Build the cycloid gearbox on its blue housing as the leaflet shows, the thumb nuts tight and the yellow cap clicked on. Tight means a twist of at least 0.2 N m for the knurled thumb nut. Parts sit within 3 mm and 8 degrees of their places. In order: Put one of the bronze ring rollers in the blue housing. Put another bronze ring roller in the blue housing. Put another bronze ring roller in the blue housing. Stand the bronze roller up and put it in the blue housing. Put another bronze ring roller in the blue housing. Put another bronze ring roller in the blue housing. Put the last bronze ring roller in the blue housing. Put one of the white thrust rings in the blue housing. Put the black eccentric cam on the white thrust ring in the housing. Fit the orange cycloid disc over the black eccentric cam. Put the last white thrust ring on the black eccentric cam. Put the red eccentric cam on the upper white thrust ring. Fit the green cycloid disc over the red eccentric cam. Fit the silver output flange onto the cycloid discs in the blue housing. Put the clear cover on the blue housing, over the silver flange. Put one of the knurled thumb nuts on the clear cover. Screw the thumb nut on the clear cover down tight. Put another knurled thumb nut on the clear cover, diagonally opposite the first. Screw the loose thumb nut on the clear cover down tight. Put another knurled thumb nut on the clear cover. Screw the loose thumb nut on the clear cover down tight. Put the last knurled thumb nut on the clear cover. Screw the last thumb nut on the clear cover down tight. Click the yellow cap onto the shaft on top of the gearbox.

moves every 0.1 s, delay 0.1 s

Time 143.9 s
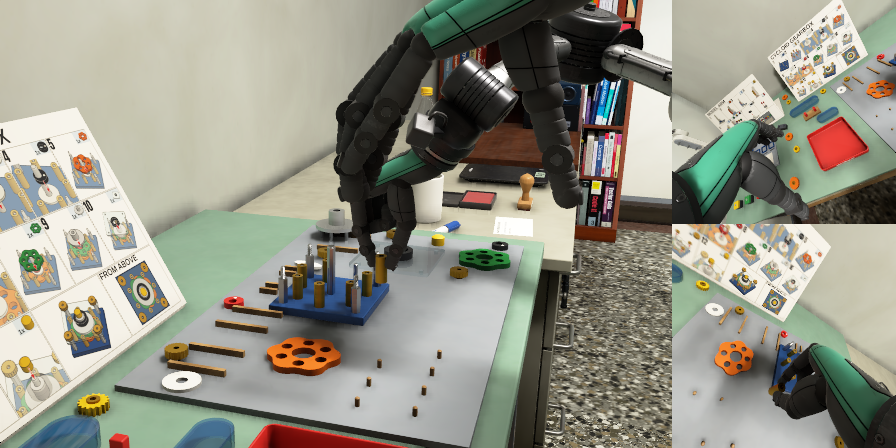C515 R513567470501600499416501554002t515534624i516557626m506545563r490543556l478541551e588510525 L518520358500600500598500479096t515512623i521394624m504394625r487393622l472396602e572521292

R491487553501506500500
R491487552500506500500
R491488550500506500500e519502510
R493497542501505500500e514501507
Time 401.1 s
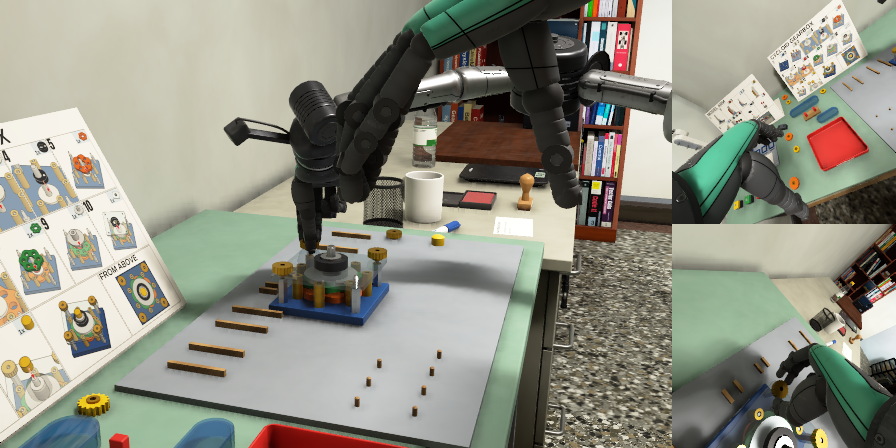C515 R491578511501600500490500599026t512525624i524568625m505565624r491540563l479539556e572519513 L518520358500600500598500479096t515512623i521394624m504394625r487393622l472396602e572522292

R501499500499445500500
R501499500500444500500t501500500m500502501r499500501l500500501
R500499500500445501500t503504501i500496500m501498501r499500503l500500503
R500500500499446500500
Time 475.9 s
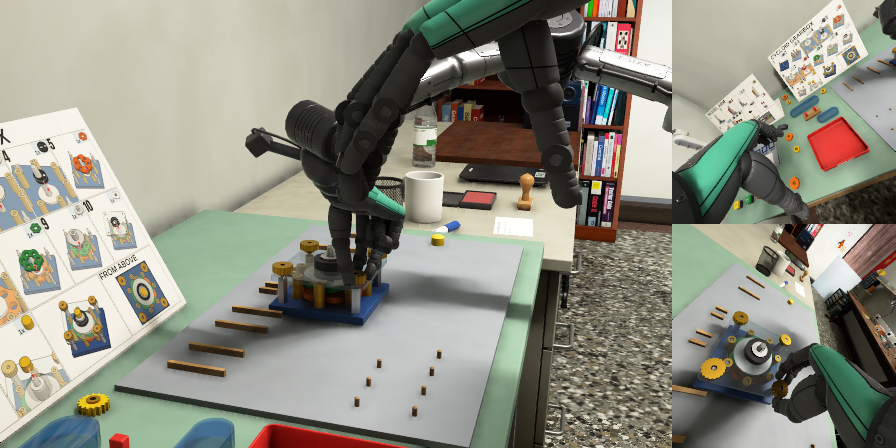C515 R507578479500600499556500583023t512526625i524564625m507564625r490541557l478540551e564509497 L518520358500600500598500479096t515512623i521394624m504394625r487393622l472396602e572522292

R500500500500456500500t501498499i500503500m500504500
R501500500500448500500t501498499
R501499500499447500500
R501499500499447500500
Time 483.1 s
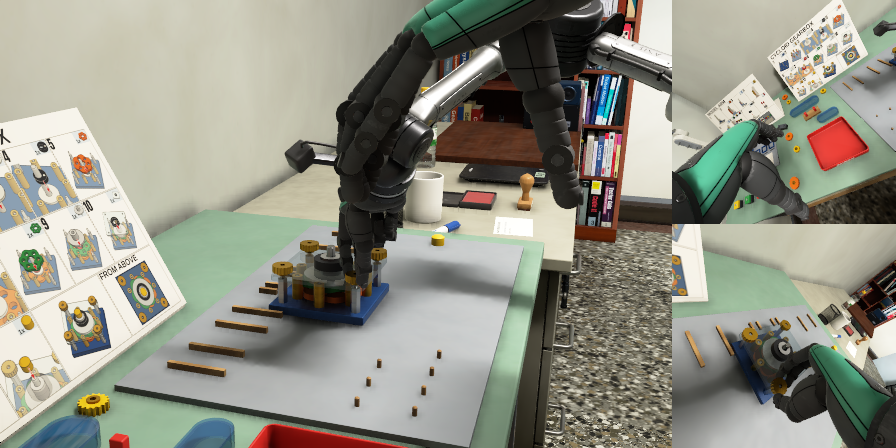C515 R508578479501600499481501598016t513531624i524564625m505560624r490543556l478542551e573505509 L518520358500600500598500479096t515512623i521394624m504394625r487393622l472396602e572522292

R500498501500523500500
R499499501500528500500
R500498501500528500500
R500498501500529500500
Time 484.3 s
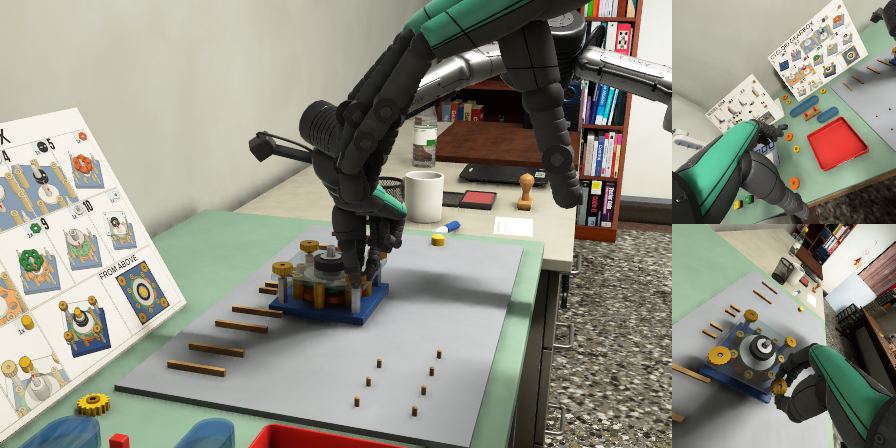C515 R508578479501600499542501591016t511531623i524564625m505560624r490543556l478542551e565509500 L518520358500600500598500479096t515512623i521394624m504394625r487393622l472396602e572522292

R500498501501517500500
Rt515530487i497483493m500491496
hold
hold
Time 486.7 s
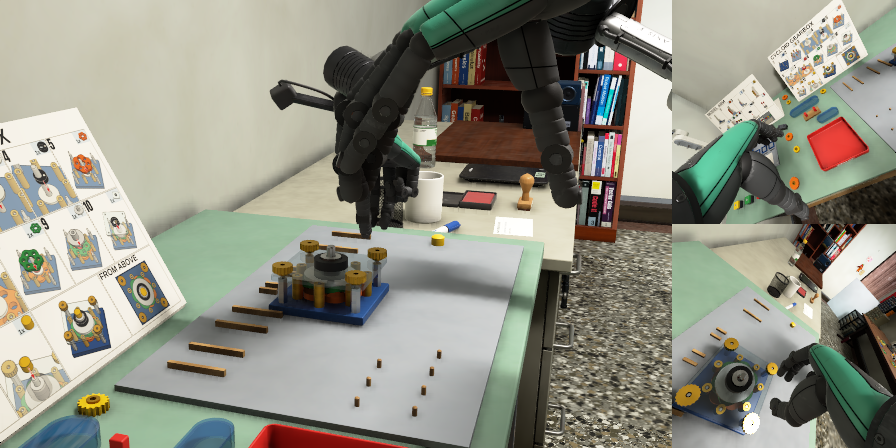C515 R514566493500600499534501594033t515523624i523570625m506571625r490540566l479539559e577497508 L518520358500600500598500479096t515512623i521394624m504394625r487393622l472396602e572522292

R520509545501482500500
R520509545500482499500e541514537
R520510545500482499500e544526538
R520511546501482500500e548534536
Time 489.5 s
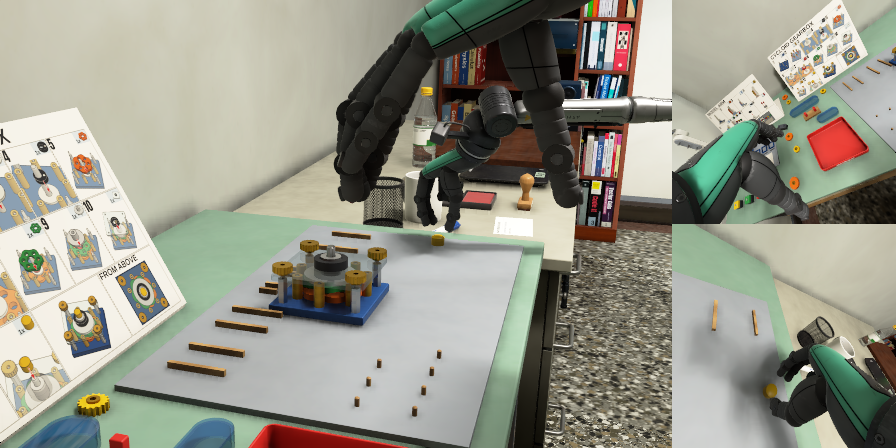C515 R545585561501600500442501582033t515523624i523570625m506571625r490540566l478539560e644534537 L518520358500600500598500479096t515512623i521394624m504394625r487393622l472396602e572522292

R500515499
R500516499500500501500
R500512500
R500506500
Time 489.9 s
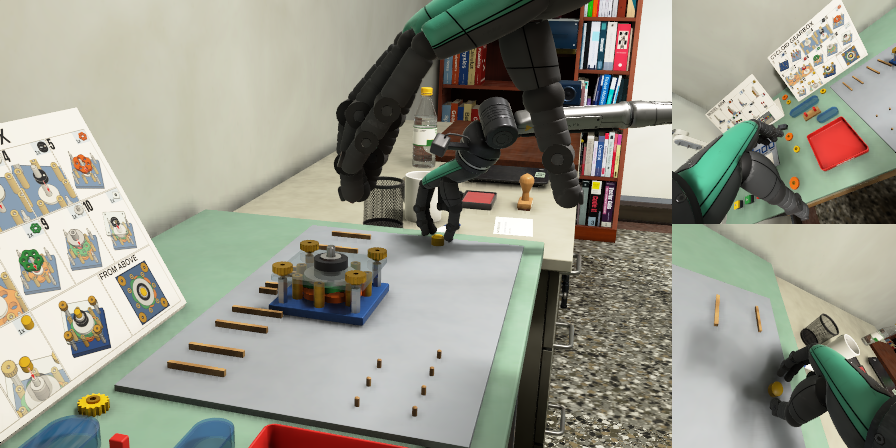C515 R544590561500600500442500582033t515523624i523570625m506571625r490540566l478539560e644534537 L518520358500600500598500479096t515512623i521394624m504394625r487393622l472396602e572522292

R500501500
hold
Rt500502500i500497500m500497500
Rt500504500i500495500m500495500
Rm500495500
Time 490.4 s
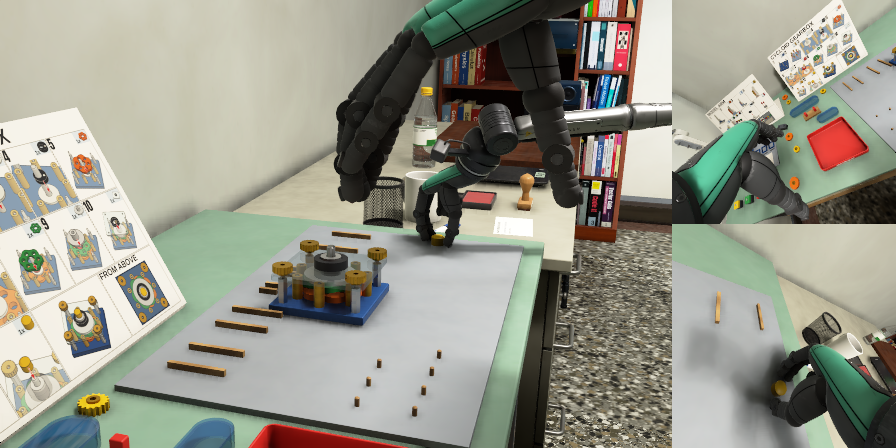C515 R544591561500600500442500582032t515523624i523570625m506570625r490540566l478539560e644534537 L518520358500600500598500479096t515512623i521394624m504394625r487393622l472396602e572522292

Rt500503500i500495500m500495500
Rt500503500i500495500m500495500
Rt500503500i500495500m500495500
Ri500495500m500495500
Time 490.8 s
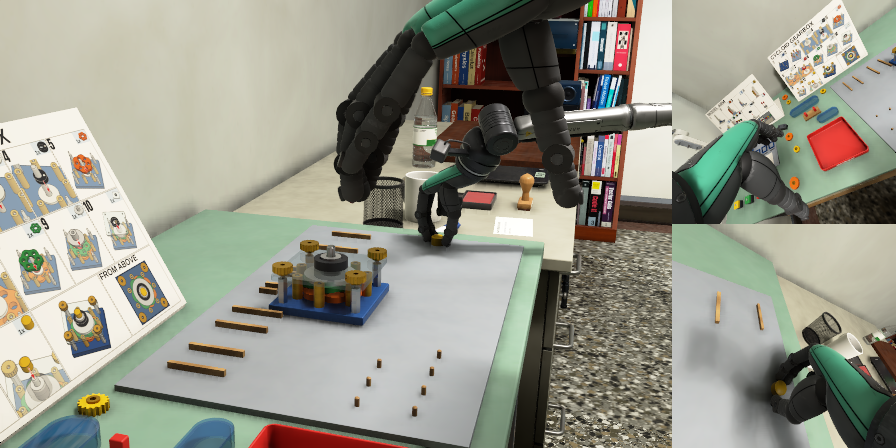C515 R544591561500600500442500582021t515527624i523564626m506564625r490540566l478539560e644534537 L518520358500600500598500479096t515512623i521394624m504394625r487393622l472396602e572522292

Rt500503500i500494500m500495500
Rt500499501i500500499m500495500
Rt500505499i500497499m500498499
Rt502518495i499492497m500494496r500500498l501501498
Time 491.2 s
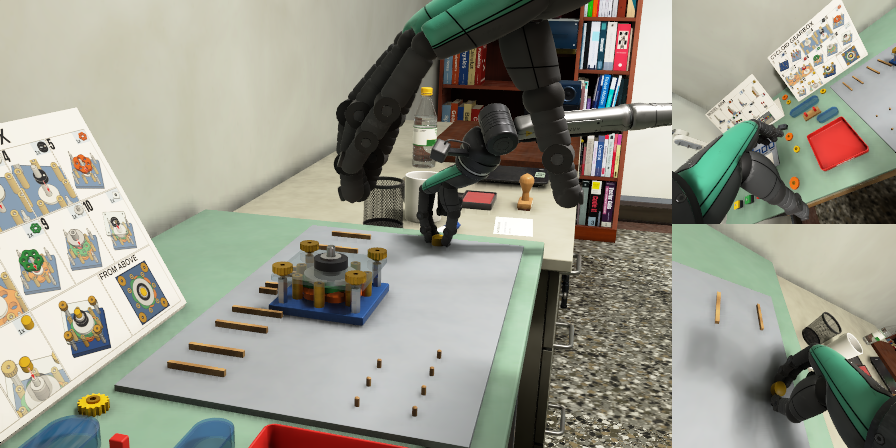C515 R544591561500600500442500582017t515527625i524560626m506559626r490540566l478539560e644534537 L518520358500600500598500479096t515512623i521394624m504394625r487393622l472396602e572522292

Rt503529489i498486495m499490494r500500497
Rt502522492i498489496m499491495l501501497
R500498499t502522493i497487496m499490496r500500497l501500497
R499490498t502521493m500489496r500500497
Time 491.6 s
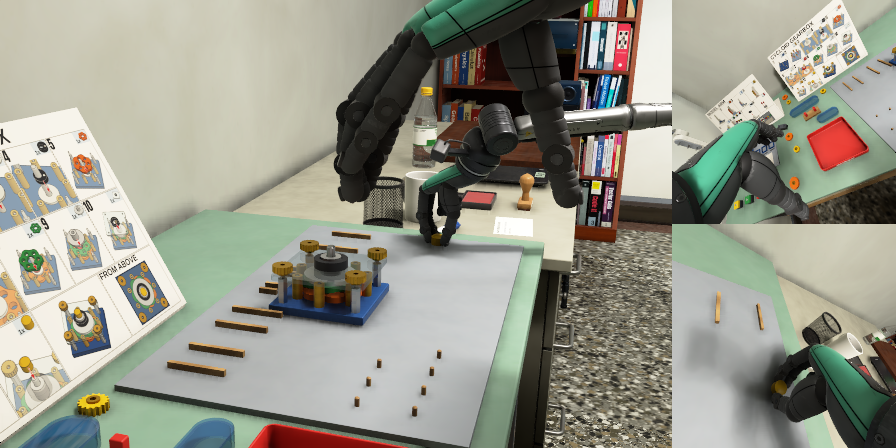C515 R544591561500600500442500582013t515531624i524559625m506559625r490540564l479540558e644534537 L518520358500600500598500479096t515512623i521394624m504394625r487393622l472396602e572522292

R496482494500499500500t502522492i497486495m500489495l500500498
R489479483500498500500t502523492r500500497l500500498
R482481472500497500500t502524491l500500498
R475482464500496500500r500501497l500501498
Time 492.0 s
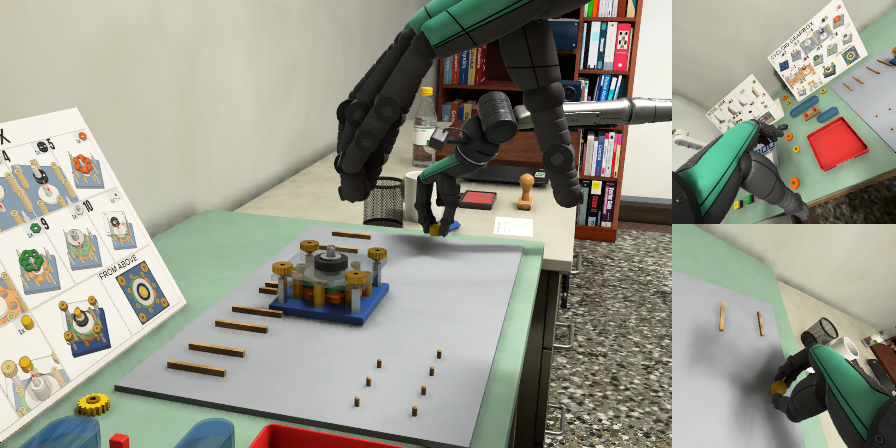C515 R542585557500600500441500581013t515530624i524559626m506558625r490540561l479540555e643533537 L518520359500600500598500479096t515512623i521394624m504394625r487393622l472396602e572522292

R472484460500496500500t503525490i497486494m499489494l500501498
R472485457500496500500t503527490i497485494m499488494r500501498l500501498
R472485457500495500500t503530488i497483493m500487493
R472485458499495500500r500501498l500501499
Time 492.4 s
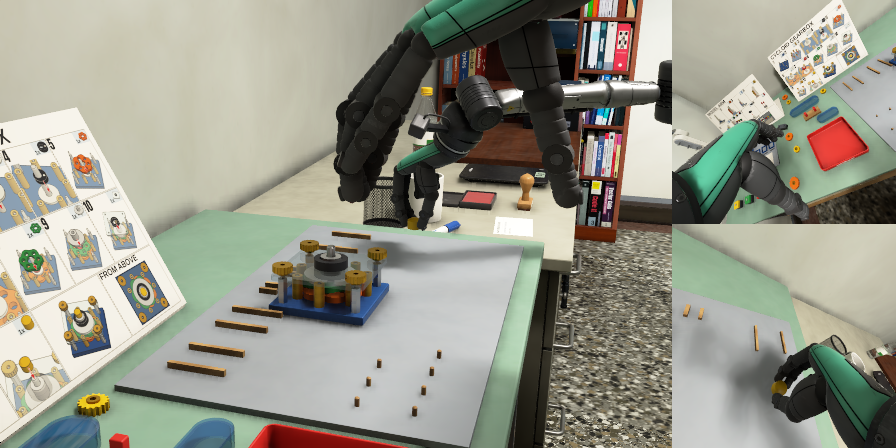C515 R531579541500600500437500577013t515531624i524559626m505558625r490541558l479541552e631526539 L518520358500600500598500479096t515512623i521394624m504394625r487393622l472396602e572522292

R472485458499496500500l500501499e463480496
R472484458500496500500t504529488r499501499e463479492
R472484457500495500500e462479489
R472485457500495500500e461481486
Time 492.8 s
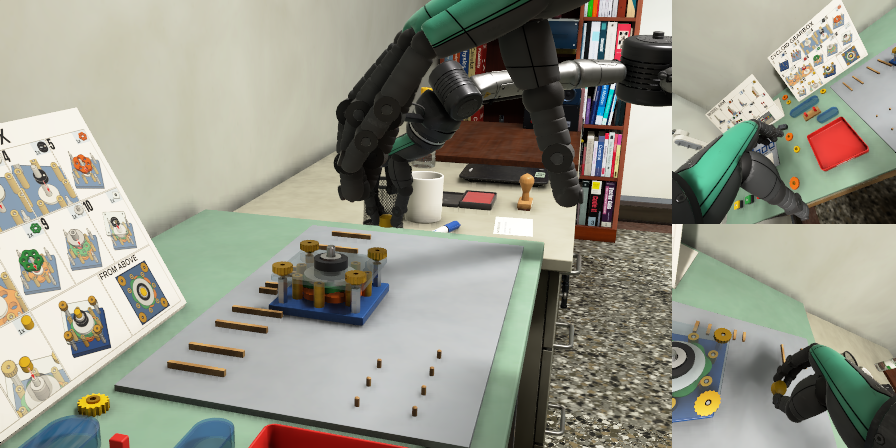C515 R518572523500600500432500573012t514531624i525558625m507558625r490542556l478542551e615518537 L518520359500600500598500479096t515512623i521394624m504394625r487393622l472396602e572522292

R471484458500496500500
R473485459500496500500
R475488461499496500500t506529488m498486493r500501500
R479496468500496501500
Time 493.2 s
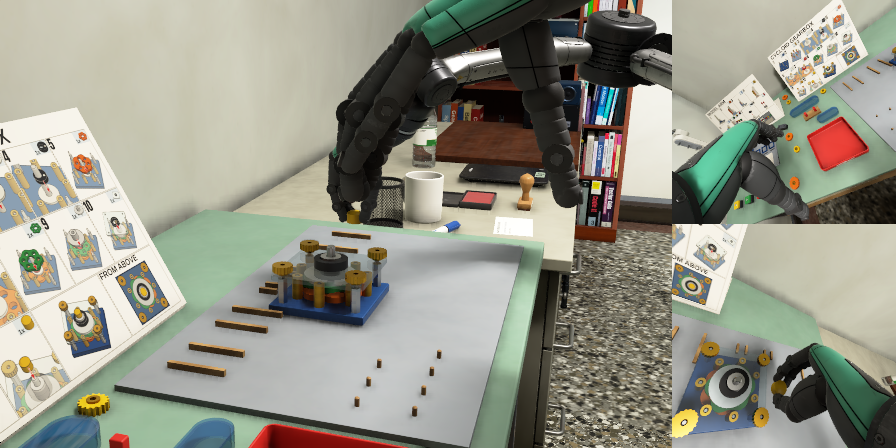C515 R506566506501600500427501568012t514531624i525558625m507559625r490542556l478542551e599511531 L518520358500600500598500479096t515512623i521394624m504394625r487393622l472396602e572522292

R484505476500497501500
R492511487
R497512496
R500508500
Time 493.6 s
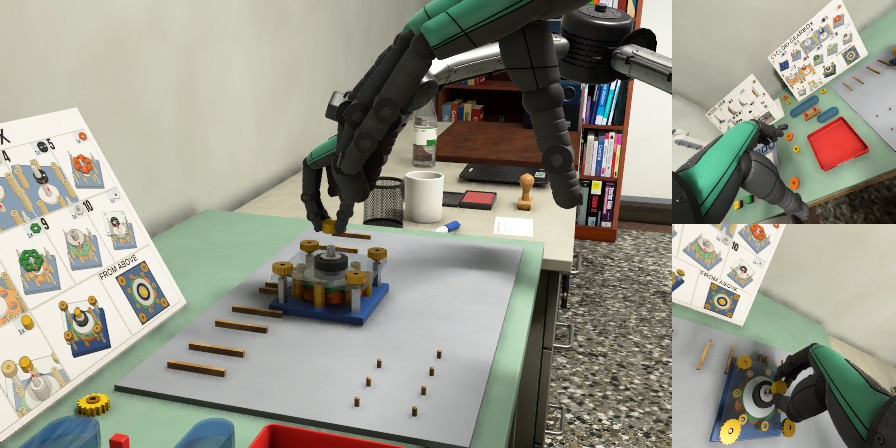C515 R499567495501600500424501565012t514531624i525558625m506558625r490543556l478542551e589510526 L518520358500600500598500479096t515512623i521394624m504394625r487393622l472396602e572522292

Rt507529488i495483493
hold
hold
hold
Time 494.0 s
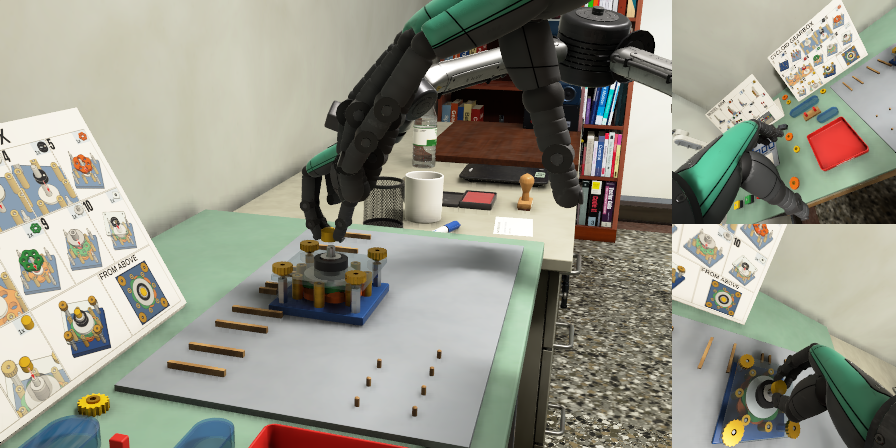C515 R499569495500600500424501565012t516531624i525559626m506558625r490543556l478542551e589510526 L518520358500600500598500479096t515512623i521394624m504394625r487393622l472396602e572522292

R500500500
Rt503530488i496482492m499488495
hold
hold
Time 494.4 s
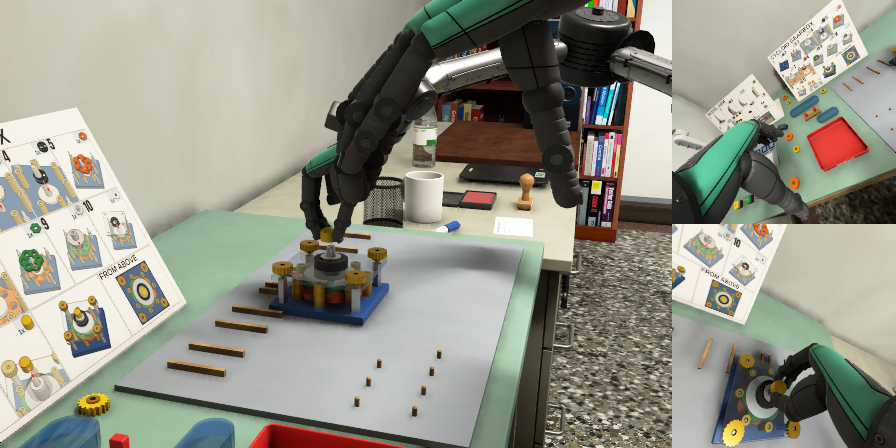C515 R499569495500600500424501565012t518531624i524559626m506557625r490543556l478542551e589510526 L518520358500600500598500479096t515512623i521394624m504394625r487393622l472396602e572522292

R501500500
R503502501499499500500t501529488i496481492m501490495
R503504501498499500500
R502504501
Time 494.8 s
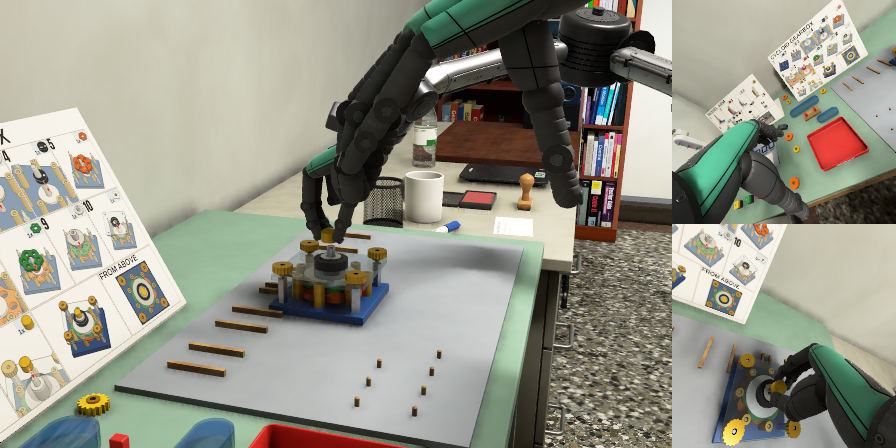C515 R499570495500600499424501565012t518531624i524559626m505556625r490543556l478542551e590511526 L518520358500600500598500479096t515512623i521394624m504394625r487393622l472396602e572522292

R501504501
R500505500
R500505500
R500505500
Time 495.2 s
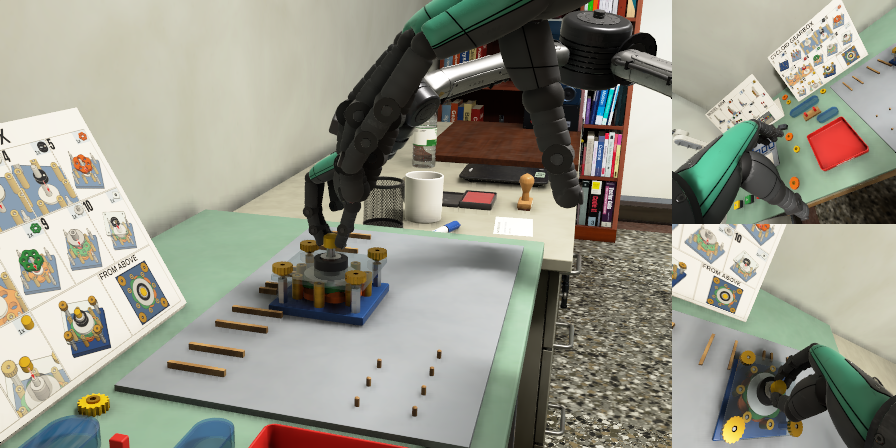C515 R500572495500600498424502565012t518531624i523559626m507557625r490543556l478542551e590512527 L518520358500600500598500479096t515512623i521394624m504394625r487393622l472396602e572522292

R500504500t500529488
hold
hold
R501502500e501497500
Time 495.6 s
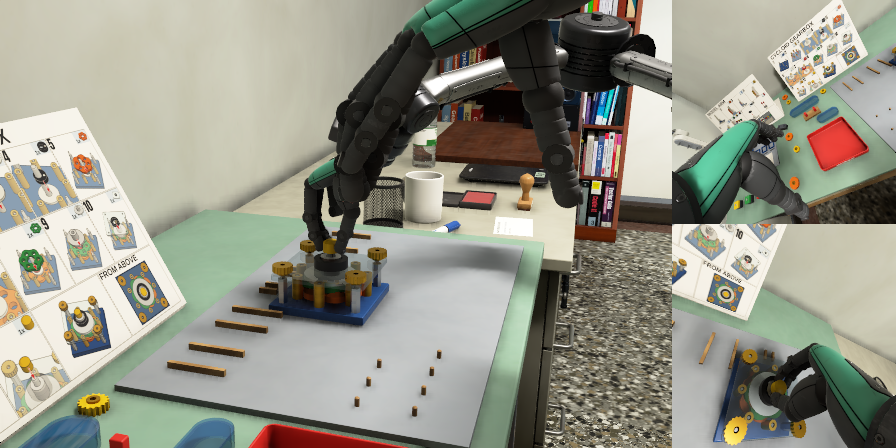C515 R500573495500600498424502565012t517531624i523559626m507557625r490543556l478542551e590512527 L518520358500600500598500479096t515512623i521394624m504394625r487393622l472396602e572522292

R501504500
R501505500
R500506500
R500507500
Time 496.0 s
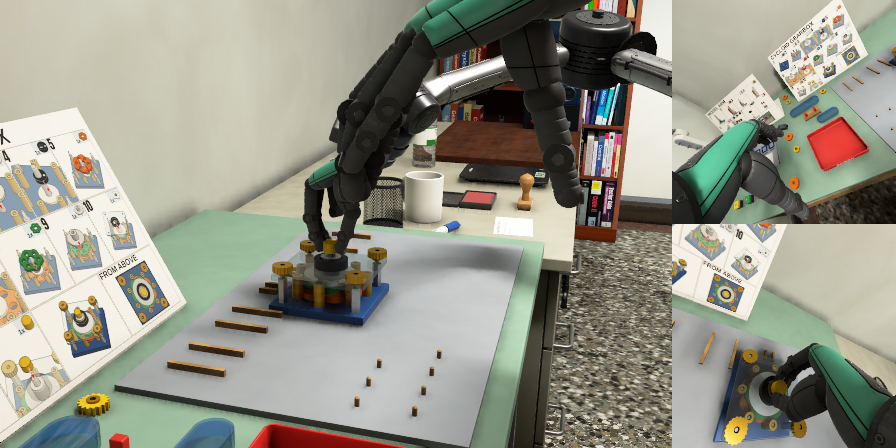C515 R500574495500600498424501565012t516531624i523559626m507557625r490543556l478542551e590512527 L518520358500600500598500479096t515512623i521394624m504394625r487393622l472396602e572522292

hold
R501506500
hold
hold
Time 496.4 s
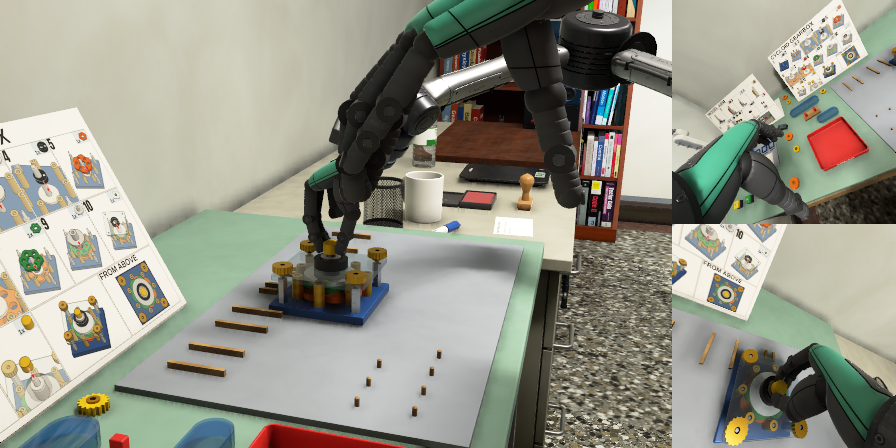C515 R499574495500600498424501565012t516531624i523559625m507557625r490543556l478542551e590512526 L518520358500600500598500479096t515512623i521394624m504394625r487393622l472396602e572522292

R501504500
R501501500
R501499500
R501498500
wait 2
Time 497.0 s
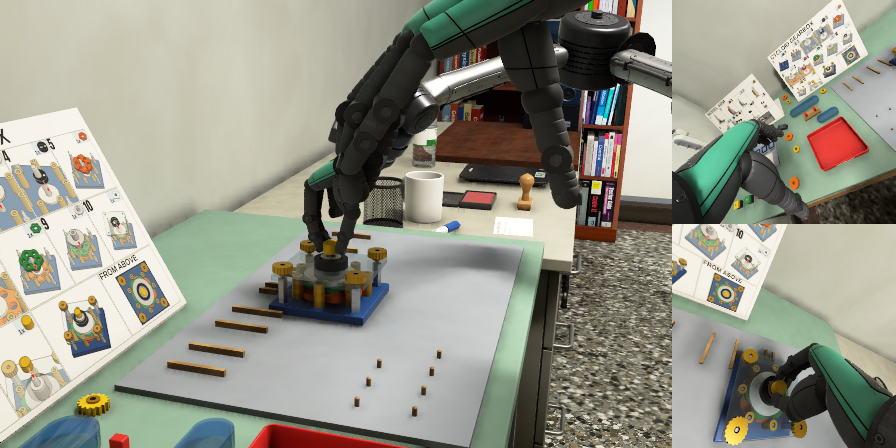C515 R500574495500600498424502565012t516531624i523559626m507557625r490543556l478542551e590512527 L518520358500600500598500479096t515512623i521394624m504394625r487393622l472396602e572522292

Rt500515495i499491496m499494497
R501500500t501500500i500499500m500499500
Rt500499500i500501500m500501500
R500498500t500498500i499502500m500502500
R500491500t500498500i499502500m500502500
R501480500t500498500i499502500m500503500
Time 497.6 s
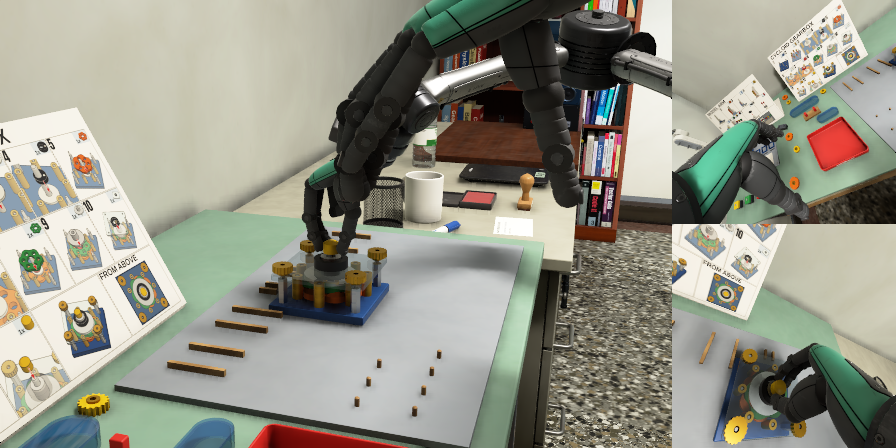C515 R500573495501600498424502565018t516528624i524562626m507560626r490543556l478542551e590512527 L518520359500600500598500479096t515512623i521394624m504394625r487393622l472396602e572522292

R506467499t499494500i500507499m500510499r500499502l501498502
R512458497t499499500i500503499m500506499r500498506l501497503
R521458496t499494500i500507500m500508500r500499505l501498505
R529462494t500491500i500510500m500510500r500499503l500499503
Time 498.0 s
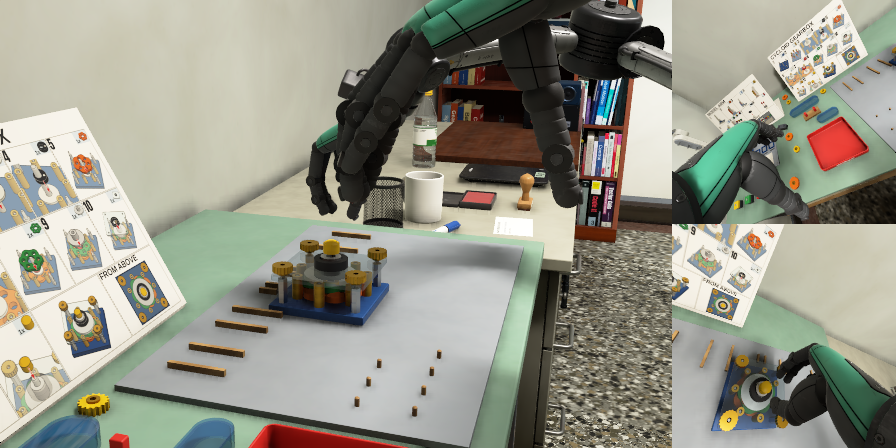C515 R503559494500600498424501565027t515525624i523567625m507567625r490541560l479539553e593508527 L518520358500600500598500479096t515512623i521394624m504394625r487393622l472396602e572522292

R530469494t500485500i500515500m500515500r500500502l500500502e520491507
R527475495t500487500i500514500m500514500r500500502l500500502e517492505
R519482497t500492500r500500502e512494503
R512488498r500500502
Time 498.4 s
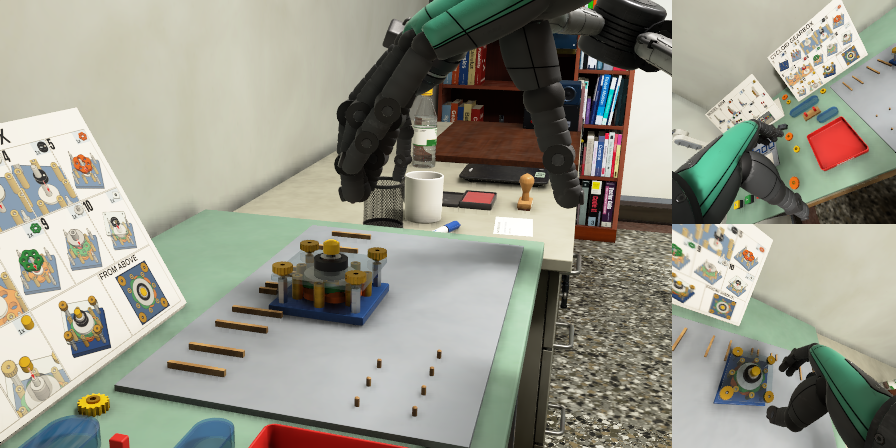C515 R515546492500600498424501565057t515511624i523582625m507582625r490541563l478539557e601504530 L518520358500600500598500479096t515512623i521394624m504394625r487393622l472396602e572522292

R506495499r500500502l501500502
Rr500500502
hold
Rr500499501l500500501
